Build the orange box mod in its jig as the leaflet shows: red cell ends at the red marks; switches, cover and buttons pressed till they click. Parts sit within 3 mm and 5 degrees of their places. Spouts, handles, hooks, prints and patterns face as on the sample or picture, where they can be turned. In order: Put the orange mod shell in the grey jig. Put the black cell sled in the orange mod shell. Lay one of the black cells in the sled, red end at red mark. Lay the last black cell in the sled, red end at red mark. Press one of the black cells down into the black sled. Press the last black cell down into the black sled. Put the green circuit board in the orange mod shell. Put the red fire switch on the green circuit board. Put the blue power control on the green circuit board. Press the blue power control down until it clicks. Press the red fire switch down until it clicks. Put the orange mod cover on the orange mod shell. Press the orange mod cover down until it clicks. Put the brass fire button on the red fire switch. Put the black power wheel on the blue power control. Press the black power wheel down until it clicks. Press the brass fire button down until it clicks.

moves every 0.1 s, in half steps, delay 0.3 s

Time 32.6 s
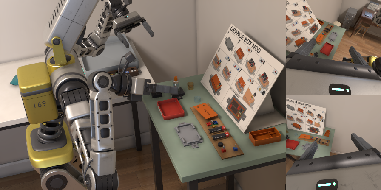C533 R504682534588537530544461419110e451726485 L481698654550547427415508447110e422731721

hold
R500494500 L500494500
R500480500e500480500 L500480500e502480499
R500464500e500464500 L500464500e500464500
R500456500e500456500 L500454500e500456500
R500456500e500454500 L500456500e500456500
R500462500e501462502 L500462500e496460501
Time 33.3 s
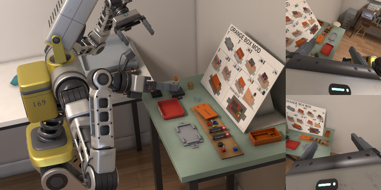C533 R504678534588537530544461419110e451721485 L481693654550547427415508447110e422726721

R500476500e499478502 L500478500e494474500
hold
R500500500
hold
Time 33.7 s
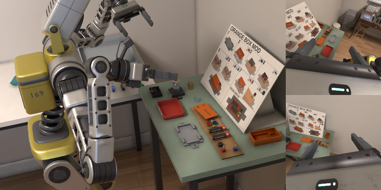C533 R504669534588537530544461419110e451713485 L481685654549547427415507447110e422718721

hold
hold
B500500498
B502500489
B505500476
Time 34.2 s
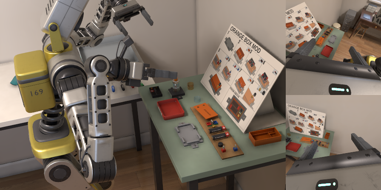C533 R504670534588537530544461419110e451713485 L481685654550547427415508447110e422718721

R501500498 B508500463
B510500452
R499500498 L501500498 B511499443
B513499435
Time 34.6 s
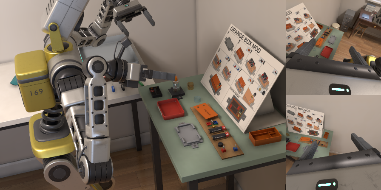C533 R502669529589537525540461417110e445713483 L485685651546547425413508452110e432718719

B514499430
R500500500 B514499427
B514499426
B514499428
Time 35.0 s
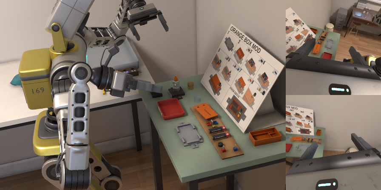C533 R492669512593537508524461411110e426714477 L498685635531547418405508469110e460718712

B513499433
B512499441
B510500449
B508500459
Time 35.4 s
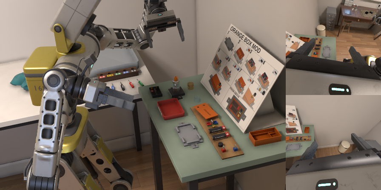C533 R475669495592537487503461408110e404714475 L509685613512547413401507491110e489718697

R501500502 B506500472
B503500485
R502500501 L501500504
L499498504
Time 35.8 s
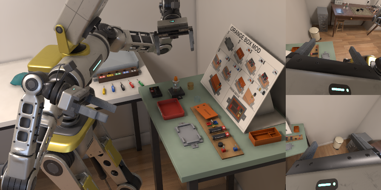C533 R463669486589537474490461409110e392714476 L514685598499547412400507505110e505718685

hold
hold
hold
hold
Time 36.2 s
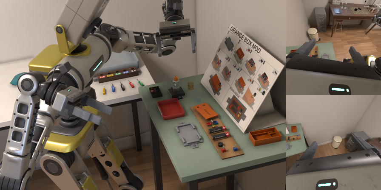C533 R462669485589537473488461409110e391713477 L514685597497547412401508507110e505718685

L515506496500494500500
L532516489502486501460
L553528481502474501460
L570538476504462501460
L578546474505454503460
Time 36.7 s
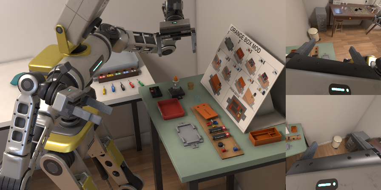C533 R462669485589537473488461409110e391713477 L517686596500548412400507504110e505718685

L581550471505448503462
L581552471505446503500
L580552473503446503500e511518457
L578552476504446505500
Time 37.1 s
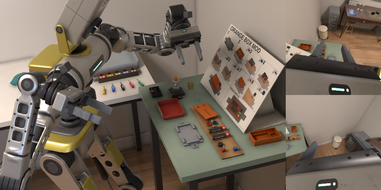C533 R462669485589537472488461409110e391713477 L532695590525551418404506474030e506719683

L576554476504444505500
L574556477504444505500
L573558477502444506500
L573562477502444506500
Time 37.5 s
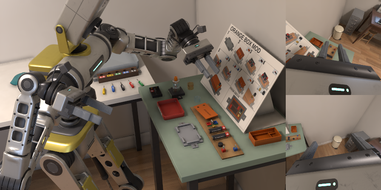C533 R462669485589537472488461409110e391713477 L550706585554555436421504438031e508723672

L570564476502444506500e514494434
L570566476500444506500e523470442
L571568478500446506500e525454443
L567572479500448506500e523448435
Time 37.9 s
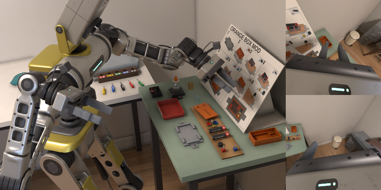C533 R462669485589537472488461409110e391713477 L566720580572559464453502412031e511725657

L563574482499450504500e514456423
L558574484497456505500e503468416
L551572483497462505500e493472409
L546572485499470502500e484476409
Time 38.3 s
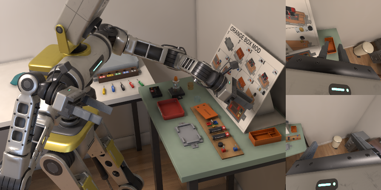C533 R462669485589537472488461409110e391713477 L581735575578562495492501400031e516715642

L538570487498480501500e480482414
L527556492498488501500e478488436
L515538496e482494459
L508520498e490498480
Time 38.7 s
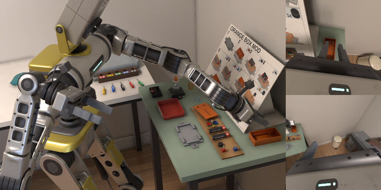C533 R462669485589537472488461409110e391713477 L592752572575564514518501402031e513710623

hold
hold
hold
L497510490500502500485
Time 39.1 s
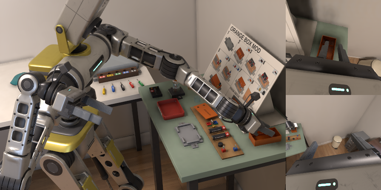C533 R462669485589537472488461409110e391713477 L595759571575564516522500402031e510709617

L495522483500504500500
L496530487e484500471
L499528496e487498475
L500514500e494500487
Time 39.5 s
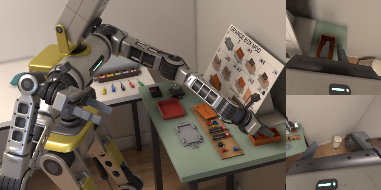C533 R462669485589537473488461409110e391713477 L595761569575564515520500402016e509710615

Le499502498
L500500500
hold
hold
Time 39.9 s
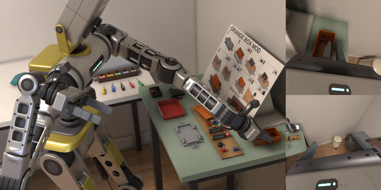C533 R462669485589537473488461409110e391713477 L595765568575564515520500402016e507710611

L500500500500500500485
hold
hold
hold
hold
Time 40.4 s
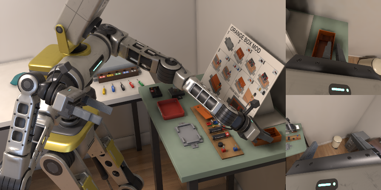C533 R462669485589537473488461409110e391713477 L595765568575564515520500402001e507710611

hold
L498488494500506500500
L493476491500514500500e535480548
L482476495500522500500e546474574
L466486499500528500500
L462488498500532500500
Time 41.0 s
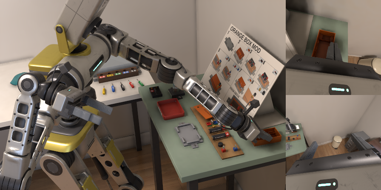C533 R462670485589537473488461409110e391713477 L594763567576564512516500401001e510708616

L452486501500540500500
L436488508500548500500
L423488514500552500500
L416488518501556502500
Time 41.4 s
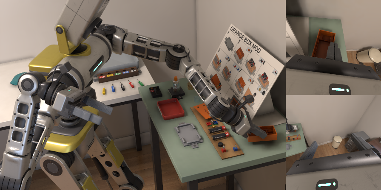C533 R462669485589537473488461409110e391713477 L587760567577564495494500400001e518704636

L410490521501558502500
L408492526500558500500
L404494529500558500500
L403494532500558500500
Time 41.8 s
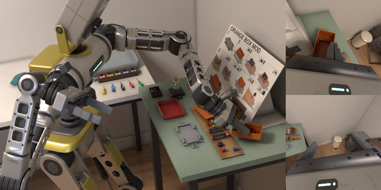C533 R462669485589537473488461409110e391713477 L570757570568565465455500411001e519700660

L402496536500558500500e473470580
L403498540498558501500e471460573
L410500542498552501500e470464563
L422502541500544500500e471476552
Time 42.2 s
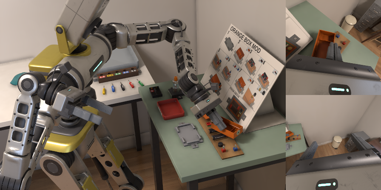C533 R462669485589537473488461409110e391713477 L548756577547565440421500438001e514696680

L443506535500532500500
L464506527
L480504518
hold
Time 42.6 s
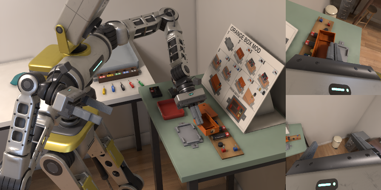C533 R462669485589537473488461409110e391713477 L529756586523564427405500470001e507690692

hold
hold
hold
L479502493500502500500
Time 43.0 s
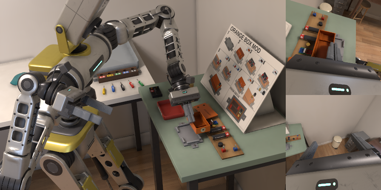C533 R462669485589537473488461409110e391713477 L525757590520564426404500474001e506690695

L458506485
L453514482499502498500
L458520485499504498500
L474520491
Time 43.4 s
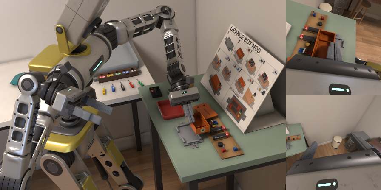C533 R462669485589537473488461409110e391713477 L522757588519564426403500474001e505693694

L493516496
L500516500
L500516500e496516501
Le496514501
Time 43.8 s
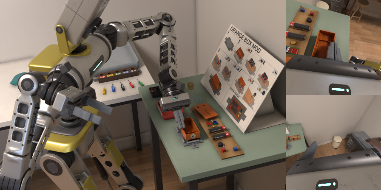C533 R462669485589537473488461409110e391713477 L515761585519564425403500476001e505700693

hold
hold
hold
L501502502500500500510
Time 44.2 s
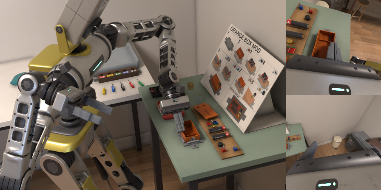C533 R462670485589537472488461409110e391713477 L515764585519564425403500476001e505702693

L501502502500500500509
hold
hold
hold
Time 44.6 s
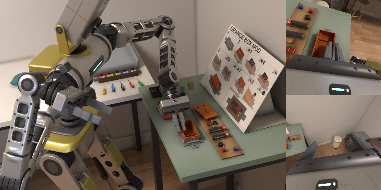C533 R462669485589537473488461409110e391713477 L515764586519564425403500476010e505702694

hold
L500488500
L499472504
L494464529502500501500
L485464558504502501540
L479472579504502501540
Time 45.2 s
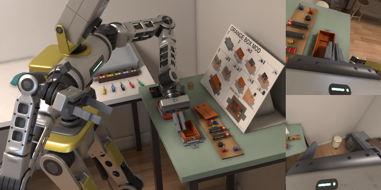C533 R462669485589537473488461409110e391713477 L515761586519564425403500476010e505700694

L476482590504502501540
L474490593502502501514
L474494593502502501500
L475496594
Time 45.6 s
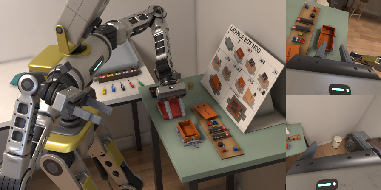C533 R462669485589537473488461409110e391713477 L511755602517566427403500477052e492692709

L473498595502502501500e368502548
L473502597504502501500
L475504596504502501500
L475504596504502501500
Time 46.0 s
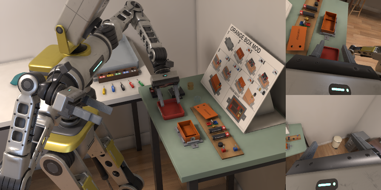C533 R462669485589537473488461409110e391713477 L505753623516567428403500478057e463692722

L473506597e386506493
L473510595502504499500
L475512594502504499500
L477514588502502501500
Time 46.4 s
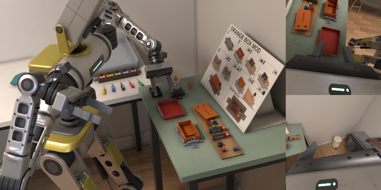C533 R462669485589537473488461409110e391713477 L499754644516569430402500478057e436691723

L480516576
L487516556e474506491
L491514536e486510494
L497508518
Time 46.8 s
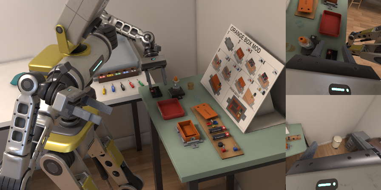C533 R462669485589537473488461409110e391713477 L494757663514570430402500480057e421691720

L499504504502500499500
hold
hold
L499516496501500502460
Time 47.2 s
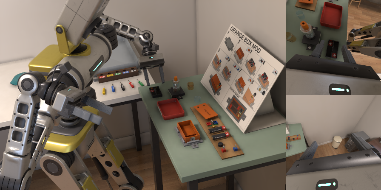C533 R462669485589537473488461409110e391713477 L492759668514570430402500480057e419692719

L496534493501500502460
L497534497502500499466
L498526501
L498516501
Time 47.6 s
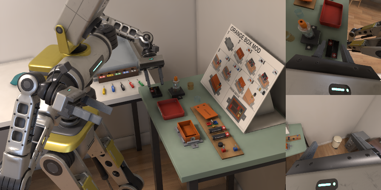C533 R462669485589537473488461409110e391713477 L492763667514571431402500480018e421693719

hold
L500500500
L500498500500500500486
hold
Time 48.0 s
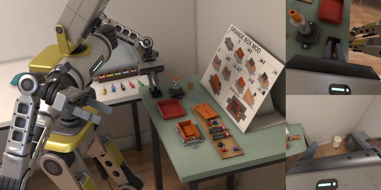C533 R462669485589537473488461409110e391713477 L492766667514571431402500480015e422694720

L500500500
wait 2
L501484498
L506468490
L512460463501498502500
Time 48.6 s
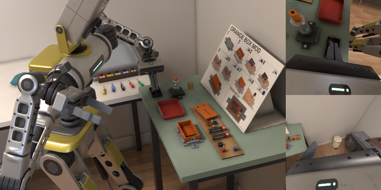C533 R462669485589537473488461409110e391713477 L492766667514571431402500480002e422694720

L524458437e532494510
L531466420500498500500e552500514
L534474414
L533482412
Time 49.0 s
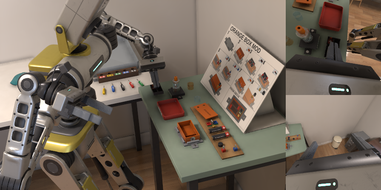C533 R462669485589537472488461409110e391713477 L495758660514572432402499479002e425691721

L535486411498498501500
L535488411500496500500
L535492411
L534494409
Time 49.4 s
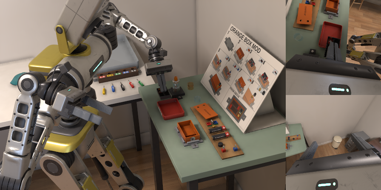C533 R462669485589537472488461409110e391713476 L503754640515571431402499479002e445690724

L534496409498498501500
L534500409498496501500
L536504413e614504441
L533508420e600498436
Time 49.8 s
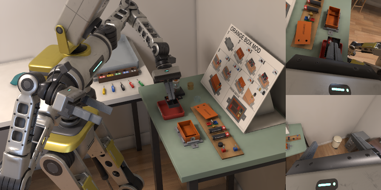C533 R462669485589537472488461409110e391713476 L510752620515571432403500478002e472691719

L528512430
L519512449
L512510470
L507506488
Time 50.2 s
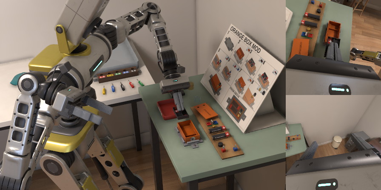C533 R462669485589537472488461409110e391713477 L518754601516571432403500477002e495692706

hold
hold
hold
hold
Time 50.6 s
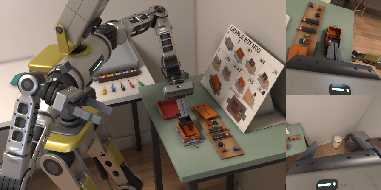C533 R462669485589537473488461409110e391713477 L519755597516571432403499476002e499693702

L503502489
L506502476502500499500
L507508467
L507516467
L505522482
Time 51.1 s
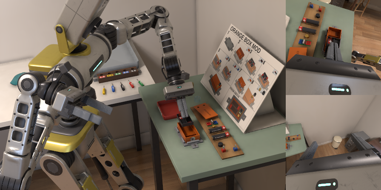C533 R462669485589537472488461409110e391713477 L520756595517571432403500476002e501693700

L501526498
L499524502500500500500
L501520502
L500516500
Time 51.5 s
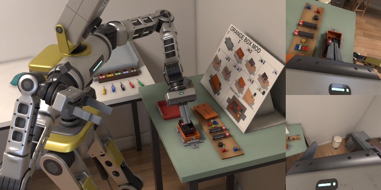C533 R462669485589537473488461409110e391713477 L521760590517572432403500476002e504697695

L500516500
hold
hold
hold
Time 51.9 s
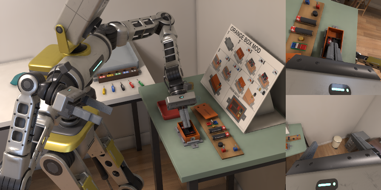C533 R462669485589537473488461409110e391713477 L521764591516572432403500476002e505699695

hold
L499502502502500501510
L499502502502500501509
hold
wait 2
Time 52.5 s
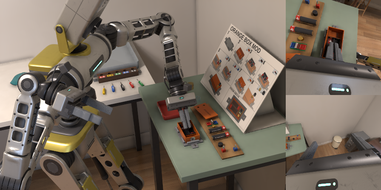C533 R462669485589537473488461409110e391713477 L521765591516572433403500476011e505699695

hold
L501482498
L506466498e501478504
L530464498498500499500e504470501
L557472496495500497540e509468493
L577484493496500499540e514478484
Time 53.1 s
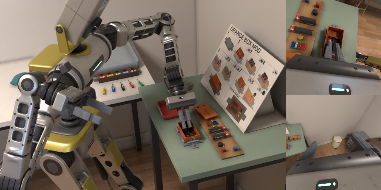C533 R462669485589537473488461409110e391713477 L521762590516572433403500476011e505696695

L587494492496500499540e520482474
L583502493496500499533e518494474
L571504494
L549510497498500499500
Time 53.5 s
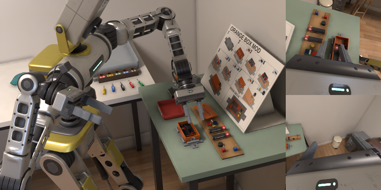C533 R462669485589537472488461409110e391713477 L535757590517570431403500476064e508691691

L530510498
L515504500
hold
L500500500
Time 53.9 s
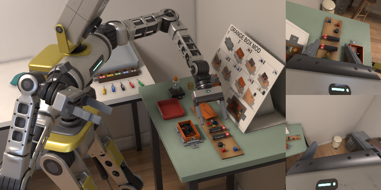C533 R462669485589537473488461409110e391713477 L548758588517568429403500476084e510694688

hold
L500502500500500500491
L499514498500498500500
L501526498
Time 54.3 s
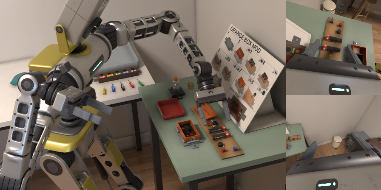C533 R462669485589537473488461409110e391713477 L549759588517568429403500476084e510694687

L499526498
L499518498
L500510500
hold
